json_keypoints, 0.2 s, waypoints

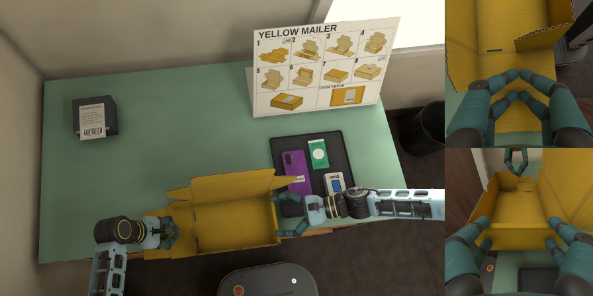R 351 4 67, 4 92 -39, 100 -4 1, 80, tips 20 -48 131, 19 48 131, -19 48 131, -19 -49 131. L 358 316 48, -1 -49 -87, -99 13 -6, 0, tips 18 8 131, 19 -8 131, -19 -8 131, -19 7 131. Base. Camera 237 200 1104, 31 -7 -95, -17 -99 1
{"right": {"points": [346.1, -107.0, 112.8, 301.5, 5.8, 66.0, 401.1, 1.5, 67.0], "thumb": [19.6, -47.6, 131.3], "index": [18.6, 48.2, 130.9], "middle": [-18.6, 48.5, 130.8], "ring": [-18.6, -48.7, 130.6]}, "left": {"points": [359.5, 374.1, 152.8, 347.9, 317.1, 47.3, 367.7, 314.4, 48.5], "thumb": [18.2, 8.3, 131.0], "index": [18.6, -7.6, 131.4], "middle": [-18.6, -8.1, 131.2], "ring": [-18.6, 7.0, 131.3]}, "base": [0.0, 0.0, 0.000]}

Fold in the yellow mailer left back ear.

{"right": {"points": [346.2, -106.7, 107.6, 301.6, 5.8, 60.6, 400.6, 1.4, 60.5], "thumb": [18.1, -47.4, 131.2], "index": [18.6, 46.9, 131.3], "middle": [-18.6, 47.3, 131.3], "ring": [-18.6, -47.6, 130.9]}, "left": {"points": [358.7, 405.0, 144.8, 353.1, 332.4, 48.8, 373.5, 333.0, 49.3], "thumb": [18.2, -8.2, 120.9], "index": [18.6, 18.9, 113.3], "middle": [-18.6, 17.3, 114.1], "ring": [-18.6, -19.6, 113.2]}, "base": [0.0, -0.1, 0.000]}
